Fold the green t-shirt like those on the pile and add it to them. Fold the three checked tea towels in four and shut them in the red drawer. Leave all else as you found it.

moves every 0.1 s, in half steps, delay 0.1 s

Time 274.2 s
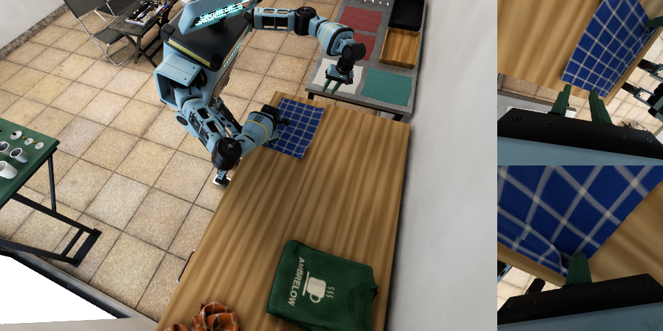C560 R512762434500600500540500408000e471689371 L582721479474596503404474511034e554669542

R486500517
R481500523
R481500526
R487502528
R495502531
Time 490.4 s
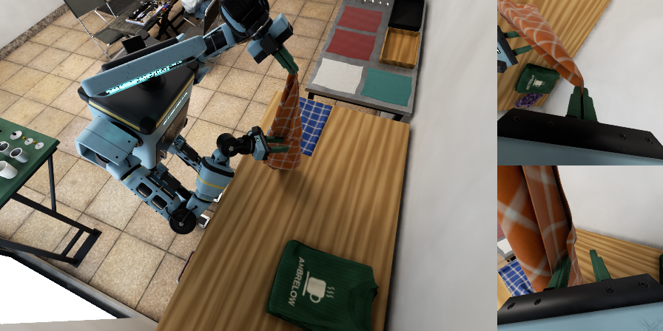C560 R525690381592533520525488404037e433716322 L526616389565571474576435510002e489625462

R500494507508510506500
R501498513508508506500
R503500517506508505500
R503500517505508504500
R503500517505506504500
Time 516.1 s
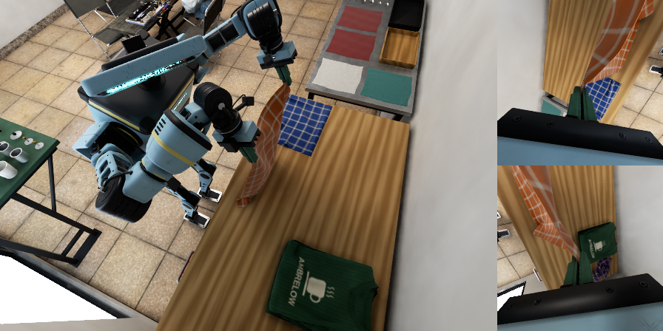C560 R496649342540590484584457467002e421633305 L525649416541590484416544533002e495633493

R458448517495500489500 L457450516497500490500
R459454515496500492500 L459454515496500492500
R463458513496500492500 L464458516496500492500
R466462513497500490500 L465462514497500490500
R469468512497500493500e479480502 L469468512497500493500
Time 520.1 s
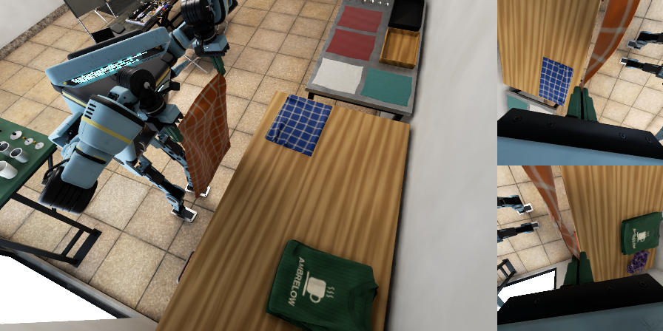C560 R438658364521597491590477464002e387633310 L468658439522597492409523536002e466631515

R501564498505500511500e508532489 L504564498505500511500
R504558498505500511500e507528490 L505558496503500510500
R507550497503500510500 L507550497503500510500
R507540497503500507500 L506540499503500507500
R503524500502500504500 L503524500502500504500
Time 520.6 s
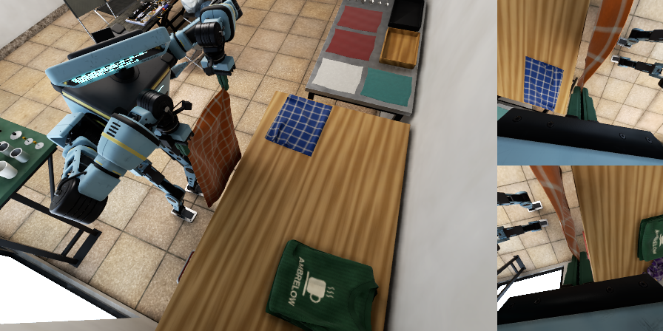C560 R439675364512599495592487464002e389641307 L468675438511599496408512536002e470640515

hold
hold
hold
hold
hold
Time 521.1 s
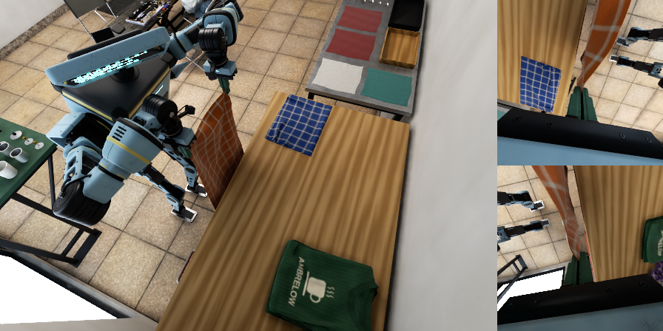C560 R439678364510599496592489463002e389643306 L469678438510599496407510536002e471641515

R501500498 L501500498
L503500500
hold
hold
hold
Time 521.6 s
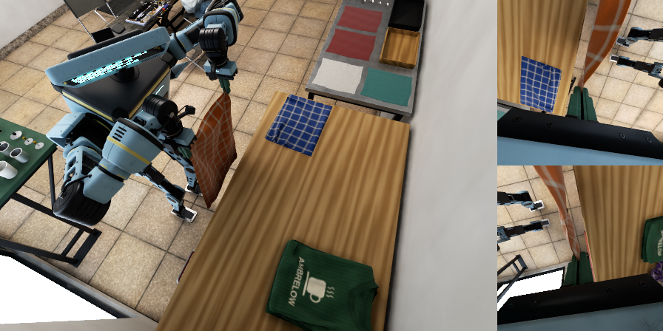C560 R440678363510599496592489463002e389643306 L469678438510599496407510537002e471641515

hold
hold
hold
B503500500
B511500500
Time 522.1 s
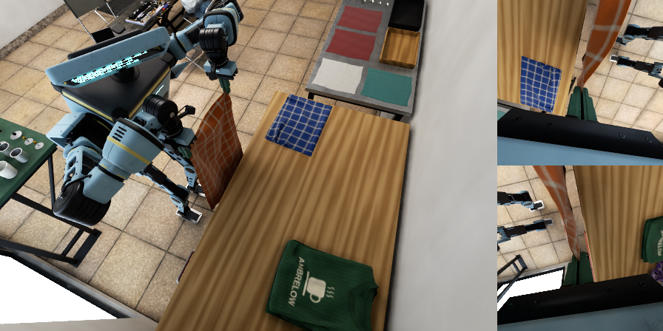C560 R440678363510599496592489463002e389643306 L469678438510599496407510537002e471641515

R503500500 B525499500
B539499500
B550499500
B556499500
B557498500
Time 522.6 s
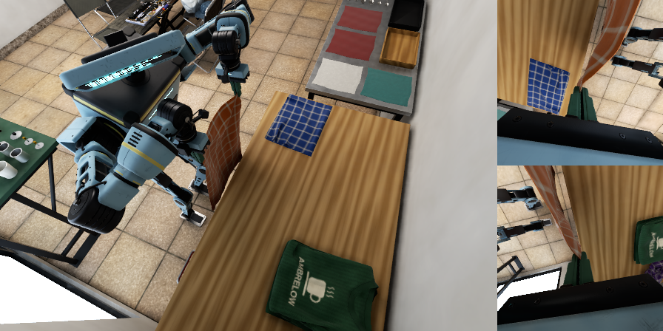C560 R454678357510599496592489463002e404643300 L483678432510599496408511536002e485641508

B555498500
B549499500
B539499500
B526499500
B512500500
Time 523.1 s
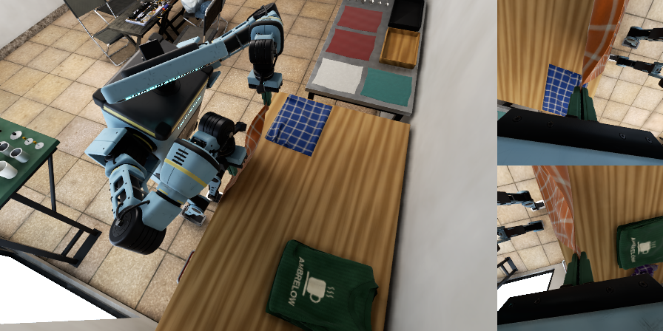C560 R481679346510599496592490463002e430643289 L511679420509599497407510537002e512641497

hold
hold
hold
hold
hold
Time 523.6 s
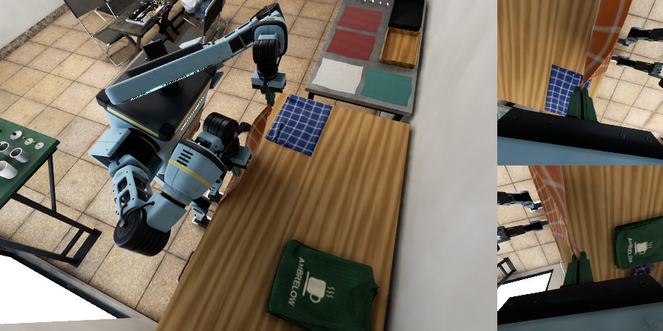C560 R483678345510599496592489463002e433643288 L512678420510599496408511537002e514641496

hold
hold
hold
hold
R503502500 L503502500
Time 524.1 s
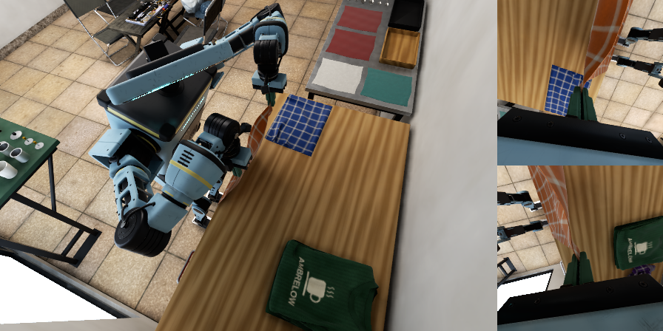C560 R483678345510599496592489463002e433643288 L513678420510599496407510537002e514641496

R512506497 L512506497
R525514493 L526512492
R535518489500500503500 L535518489500500503500
R542520486 L542520486
R545522486502500501500 L546522484
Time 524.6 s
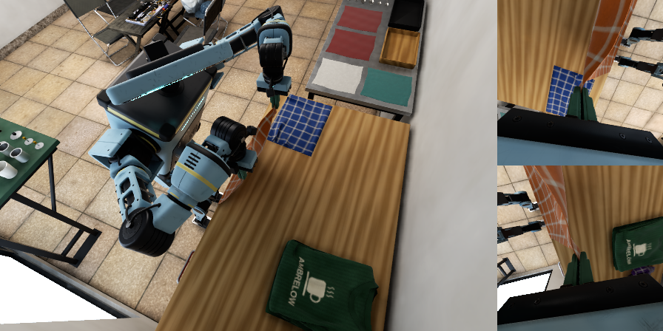C560 R488681343509600496592490463002e435645289 L518681418509600497407509537002e515643495

R549522483502500501500 L549522483502500501500
R553522481 L553520481500500503500
R556522481500500503500e524508515 L557520479e508510479
R557520479e524506515 L557520479e506504477
R560516479500500497500e526506516 L558516478
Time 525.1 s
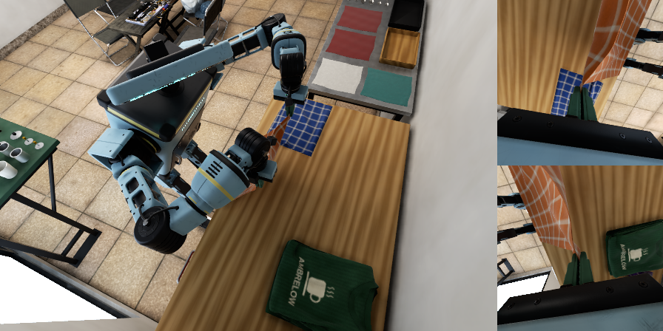C560 R502687339507600497593493463002e442649291 L532687413507600497407507537002e518648489

R560516479 L558514478498500496500
R558516478498500496500 L558516478
R557510479497500493500 L558510478497500493500
R554510480 L555512478
R551508480498500496500 L551508480498500496500e502500474
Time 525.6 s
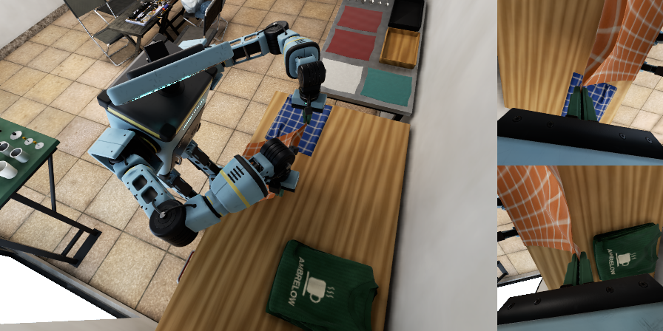C560 R518691333509600496592490463002e448652296 L548691407509600496408510537002e520650481

R546508481498500496500 L546506481498500496500
R539506484498500496500 L539504484498500496500
R534504487498500496500 L532506486498500496500
R520502492500500497500 L519502494
hold
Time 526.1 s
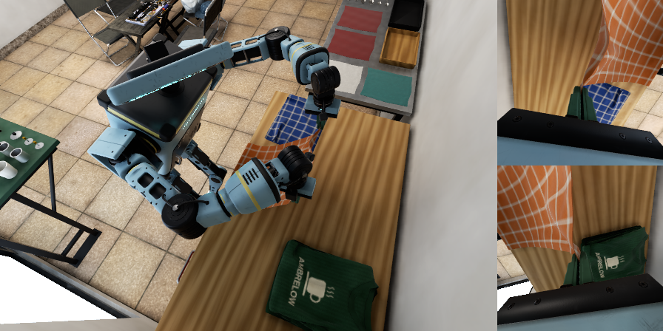C560 R531693328512599495592487463002e454653301 L560693402512599495408513537002e521651474

hold
L498500499
hold
hold
hold
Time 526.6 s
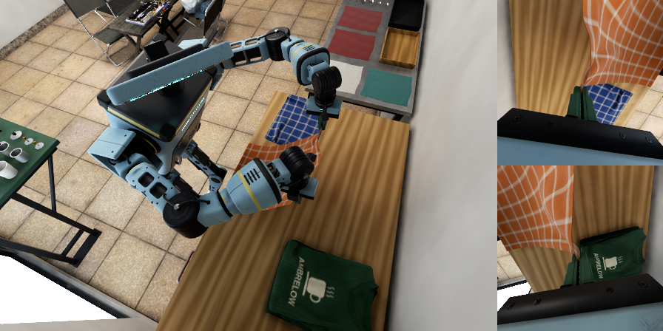C560 R531693328513599495592486464002e454653302 L560693402513599494408514537002e521651474

R497500500
hold
R500500500
hold
hold
hold
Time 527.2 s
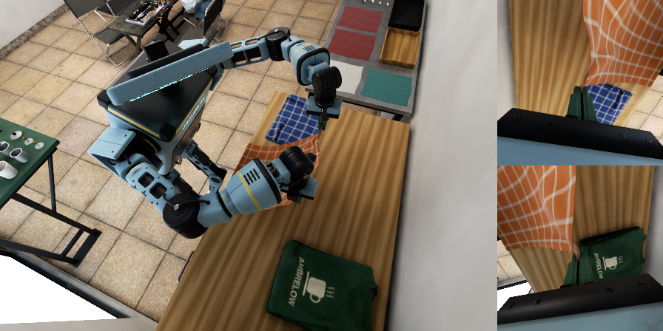C560 R531693328513599495592486463002e454653301 L560693402513599494408514537002e521651474

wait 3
R507502497 L507502497
R514506495500500497500 L514506498500500497500
R519508491498500496500 L521508498
R520508490498500496500 L523508499500500497500
R519508491e507500507 L521508498498500496500
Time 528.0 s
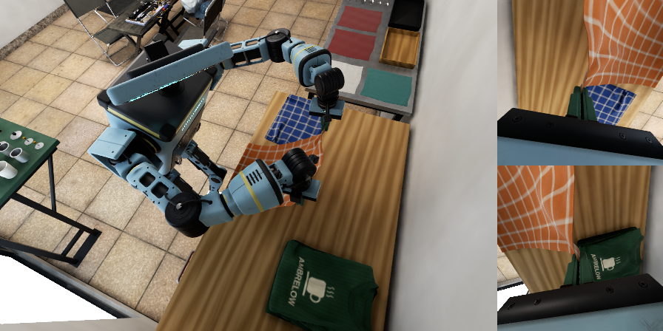C560 R534694326515599494592484464002e455654302 L564694401514599494408515537002e521652472

R515506493500500497500e505496506 L517506497
R508502499 L510502500500500497500
hold
hold
hold
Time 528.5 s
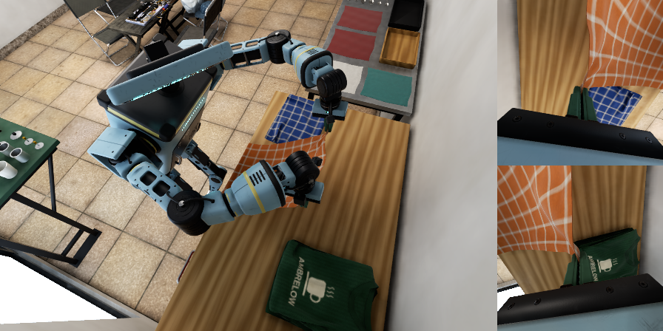C560 R537696325516599494592483464002e456654304 L567696401516598494409518536002e521653472

hold
hold
hold
hold
L500498500
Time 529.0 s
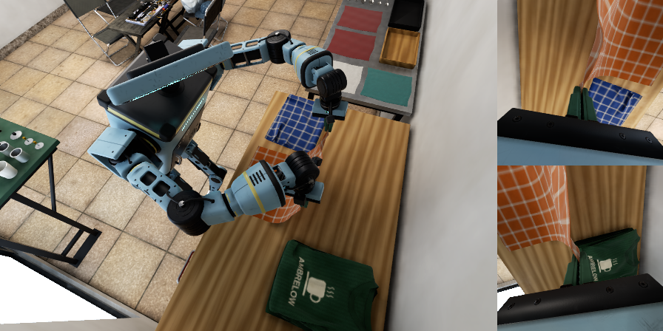C560 R537696325516598494592483464002e456654304 L567696401516598494409518536002e521653472

hold
hold
hold
hold
hold
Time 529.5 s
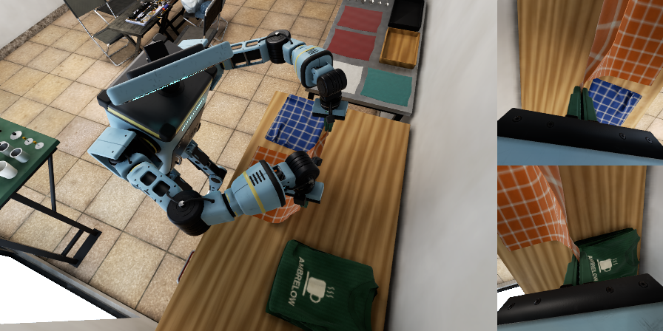C560 R537696325516598494592483464002e456654304 L567695401516598494409518536002e521653472

hold
hold
hold
hold
hold
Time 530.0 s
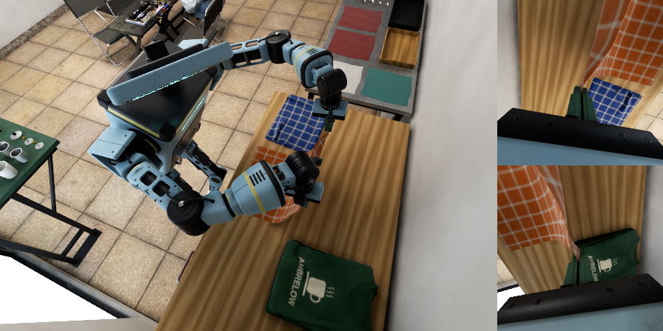C560 R537696325516598494592483464002e456654304 L567695401516598494409518536002e521653472

hold
hold
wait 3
R505512496 L506514499
R509526494 L511526498500500503500
R511534495500500503500 L511534498
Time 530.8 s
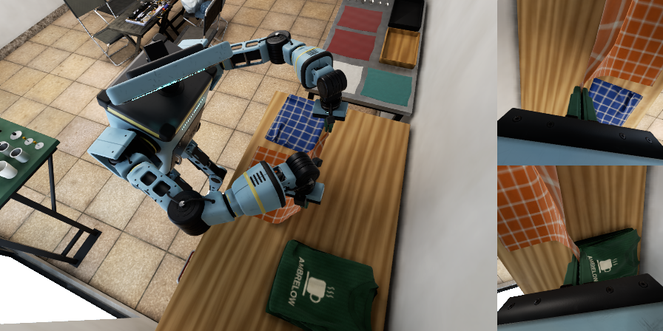C560 R537697325516599494592483464002e456655304 L568697401516598494408517536002e521653471

R511532495 L510534497
R507534497 L507536500
R504536498502500501500 L506536502500500503500
R501538498 L504538501e502514497
R500538500500500503500 L503540500502500501500e502512497
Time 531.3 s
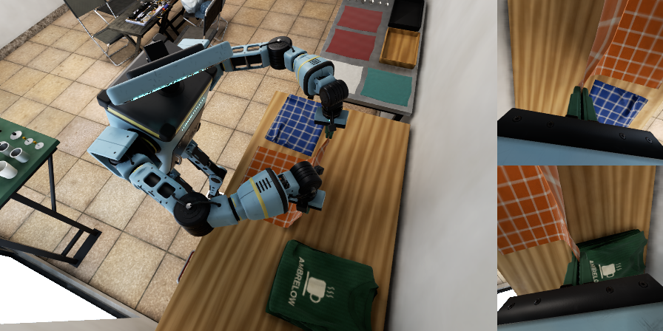C560 R539707324514599495592485463002e458660304 L570707401514599494408515536002e522659470

R496538502 L498540503502500501500e502514504
R489540505 L492540504
R477538508 L480538508
R465538511e477510474 L466538513
R459532515 L459534515
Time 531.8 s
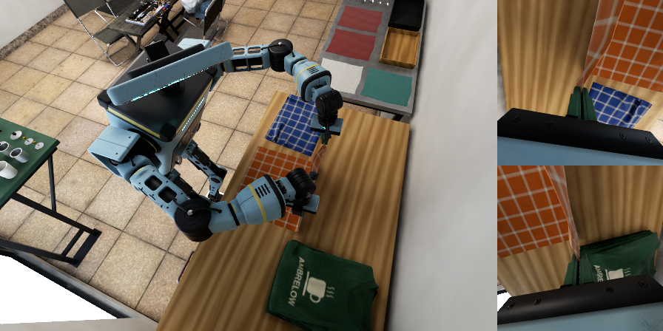C560 R536718325513599494592486464002e457665302 L567718402514599495408514537002e523663472

R458526517501500498500 L458528517
R456526517500500497500 L457526518498498499500
R453520518500500497500 L456520517498500496500
R450516521498500496500 L452518519499500494500
R449516520498500496500 L448518521498500496500
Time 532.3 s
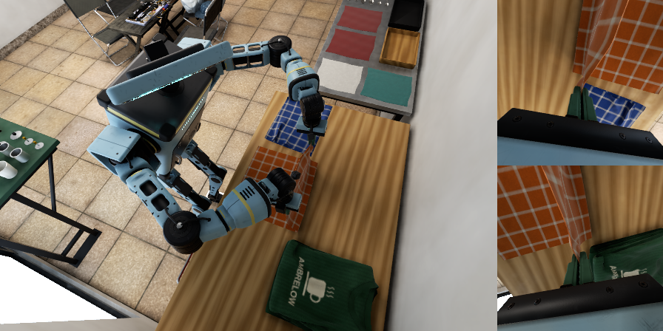C560 R524725330516599494591483463002e450668294 L555725407516598494408517536002e523666483

R449518520498500496500e474500478 L448518521498500496500e494500535
R449520520500500497500 L450520521
R452520519500498497500 L452522519500500497500
R453526518 L452526519500500497500
R453528518500500497500 L453528518
